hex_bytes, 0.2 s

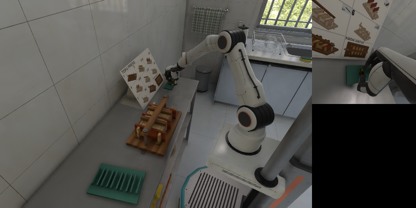R 119 777 1238, 0 100 0, -54 0 84, 15, tips 24 41 155, 25 92 156, 9 62 105, -14 57 94, -30 56 85. Base. Camera 799, 0 63 78, 100 0 0

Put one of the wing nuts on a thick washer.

807806839800800800E43800800800800800800800800800800800800800800800800800800
